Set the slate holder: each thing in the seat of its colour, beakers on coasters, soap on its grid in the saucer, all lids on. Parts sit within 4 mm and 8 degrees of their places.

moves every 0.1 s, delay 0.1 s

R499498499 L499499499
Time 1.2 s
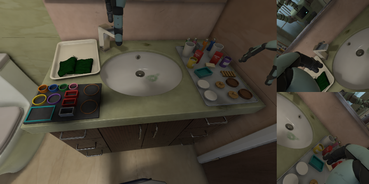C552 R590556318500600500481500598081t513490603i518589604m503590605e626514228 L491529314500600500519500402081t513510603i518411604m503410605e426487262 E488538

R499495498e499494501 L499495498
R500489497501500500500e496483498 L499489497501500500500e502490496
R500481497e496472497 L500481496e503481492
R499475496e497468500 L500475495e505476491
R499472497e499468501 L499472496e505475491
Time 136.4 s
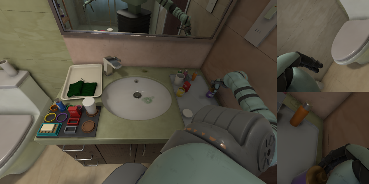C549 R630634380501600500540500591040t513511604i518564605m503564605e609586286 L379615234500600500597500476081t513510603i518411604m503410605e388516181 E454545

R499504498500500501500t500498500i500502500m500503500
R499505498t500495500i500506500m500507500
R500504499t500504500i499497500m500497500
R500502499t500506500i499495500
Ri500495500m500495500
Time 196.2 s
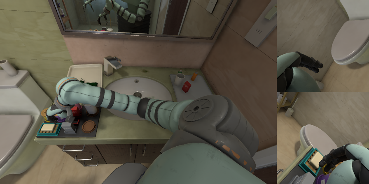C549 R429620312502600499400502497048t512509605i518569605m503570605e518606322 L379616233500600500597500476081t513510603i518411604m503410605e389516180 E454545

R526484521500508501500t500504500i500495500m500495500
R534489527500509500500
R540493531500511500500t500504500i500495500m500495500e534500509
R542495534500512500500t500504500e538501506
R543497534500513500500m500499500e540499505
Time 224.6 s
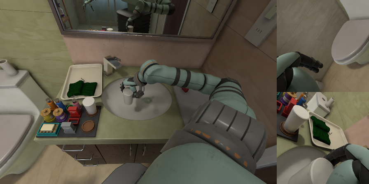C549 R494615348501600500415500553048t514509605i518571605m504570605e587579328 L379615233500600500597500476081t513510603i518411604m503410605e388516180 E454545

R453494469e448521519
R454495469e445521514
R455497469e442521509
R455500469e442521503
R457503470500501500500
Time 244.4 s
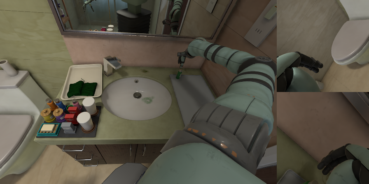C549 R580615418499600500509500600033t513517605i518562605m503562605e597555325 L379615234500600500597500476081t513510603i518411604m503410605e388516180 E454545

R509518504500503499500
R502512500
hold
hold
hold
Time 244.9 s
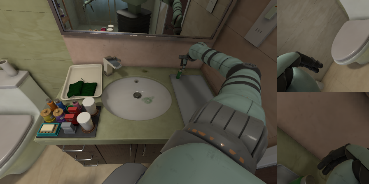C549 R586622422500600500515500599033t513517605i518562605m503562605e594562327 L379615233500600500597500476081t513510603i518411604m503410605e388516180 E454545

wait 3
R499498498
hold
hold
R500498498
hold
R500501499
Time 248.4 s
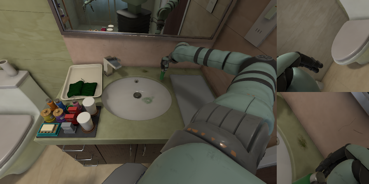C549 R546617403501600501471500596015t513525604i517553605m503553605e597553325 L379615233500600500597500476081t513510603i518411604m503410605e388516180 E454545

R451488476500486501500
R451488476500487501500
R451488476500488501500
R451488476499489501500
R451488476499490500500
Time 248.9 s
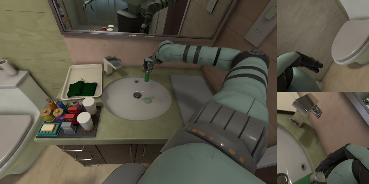C549 R519612391500600501448500585015t513525604i517553605m503553605e592552330 L379615233500600500597500476081t513510603i518411604m503410605e388516180 E454545

R451488477500491500500
R451488476500492501500
R451489476500493501500
R451489476500495501500
R452488477500496501500
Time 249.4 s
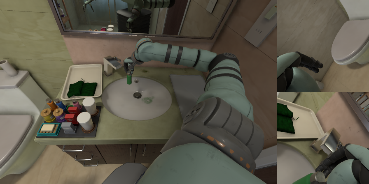C549 R492606378501600500435500576015t513525604i517553605m503553605e579561339 L379615233500600500597500476081t513510603i518411604m503410605e388516180 E454545

R452488477500497500500
R452488476500498500500
R452489476
R452489476e449513507
R452489476500501501500
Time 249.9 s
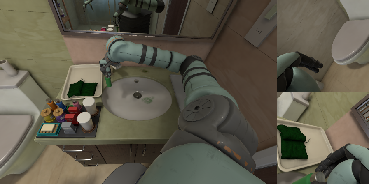C549 R466601366501600500431500573015t513525604i517553605m503553605e555569347 L379616233500600500597500476081t513510603i518411604m503410605e389516180 E454545

R453489476500502501500
R453492477500503501500
R452496477500503501500
R452500476500504500500
R453504476500505500500
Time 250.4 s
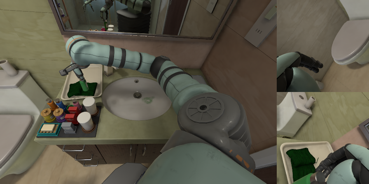C549 R438597353500600500434500575015t513525604i517553605m503553605e526572346 L379616233500600500597500476081t513510603i518411604m503410605e389516180 E454545

R457513479500505501500
R465524483501504501500
R478533489501503501500
R492537495500502501500
R501535500
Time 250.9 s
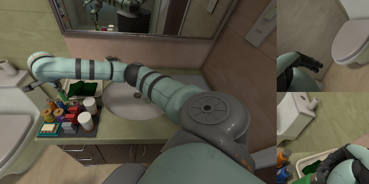C549 R417607343501600501441500581015t513525604i517553605m503553605e504575337 L380616233500600500597500476081t513510603i518411604m503410605e389516180 E454545

R503528501
R503518500
R502507500
hold
hold
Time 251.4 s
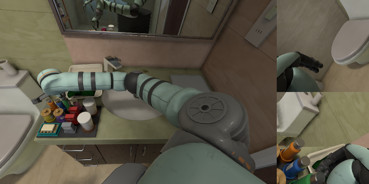C549 R417621343500600500441500581015t513525604i517553605m503553605e505582335 L379616233500600500597500476081t513510603i518411604m503410605e389516180 E454545

hold
hold
hold
R503499501
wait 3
R502499500500500501500
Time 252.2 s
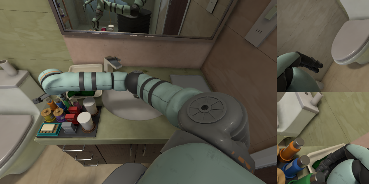C549 R417621343500600500441500581015t513525604i517553605m503553605e506582335 L379616233500600500597500476081t513510603i518411604m503410605e389516180 E454545

R502501499501500502500
R502503498502500502500
R502503499
R502503500
R502503500
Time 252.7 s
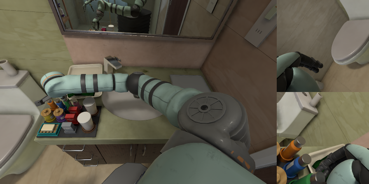C549 R418623343498600502441497581015t513525604i517553605m503553605e507583335 L379616233500600500597500476081t513510603i518411604m503410605e389516180 E454545

R501503499
R501503499
R501502500
R501502500
R501503500
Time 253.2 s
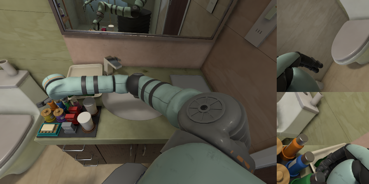C549 R418625343498600502441497581015t513525604i517553605m503553605e507584334 L379616233500600500597500476081t513510603i518411604m503410605e389516180 E454545

R502503500
R502502500
R501501500
hold
hold
R501498499t500507498i500494498
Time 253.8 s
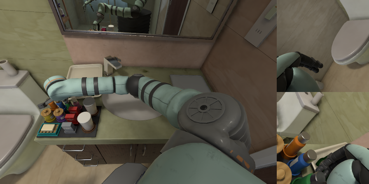C549 R417627343498600502441497581015t513525604i517553605m503553604e507585334 L379616233500600500597500476081t513510603i518411604m503410605e389516180 E454545

Rt500502500i500498500m500499500
Rt500499500i500501500m500501500
Rt500499500m500502500
R502497500t500498500i500502500m500502500
R502496500t500498500i500502500m500503500
R501489500t500497500i500504500m500503500
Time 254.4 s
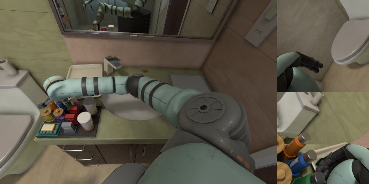C549 R418627343498600502441497581019t512523604i518555605m503555605e507585334 L379616233500600500597500476081t513510603i518411604m503410605e389516180 E454545

R502481499500499500500t500499500i500502500m500501500
R509476496500497500500t500494500i500508500m500507500
R517475492500494500500t500488500i500512500m500512501
R529480488499489500500t500483500i500517500m500517501e526494515
R539485483499486499500t500481500i500518500m500518500e536495517
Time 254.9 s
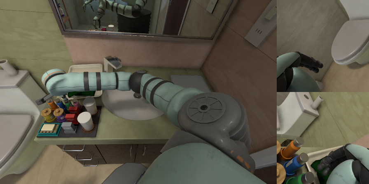C549 R421617341498600502437497578033t512517604i518563606m503562605e510582337 L379616233500600500597500476081t513510603i518411604m503410605e389516180 E454545

R543489481499485499500t500482500i500517500m500518500
R542490481499484499500
R540486481499484499500
R538480482499484498500
R534480484499486498500
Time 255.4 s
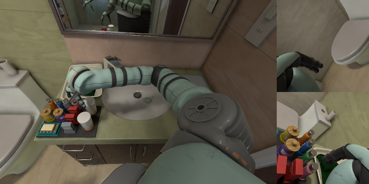C549 R442610332498600501418498557079t512494604i518585606m503585606e531579345 L379615233500600500597500476081t513510603i518411604m503410605e389516180 E454545

R529482486499489499500
R524485489499493499500
R518489492500495499500
R510494496
hold
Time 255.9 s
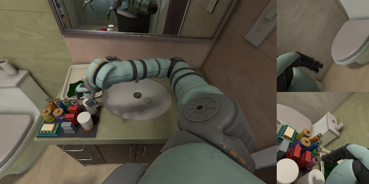C549 R456602325500600501409499541080t512493604i518585606m503586606e544572348 L379615233500600500597500476081t513510603i518411604m503410605e389516180 E454545

R501498499
hold
hold
hold
hold
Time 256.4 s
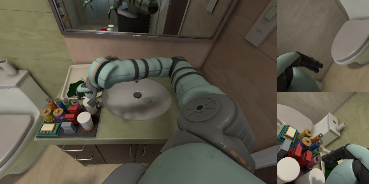C549 R457601325500600500409500541080t512493604i518585606m503586606e545571348 L379615233500600500597500476081t513510603i518411604m503410605e389516180 E454545

hold
hold
hold
hold
hold
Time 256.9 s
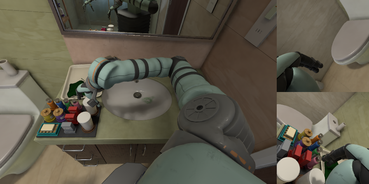C549 R457601325500600500409500541080t512493604i518585606m503586606e545571348 L379615233500600500597500476081t513510603i518411604m503410605e389516180 E454545

done
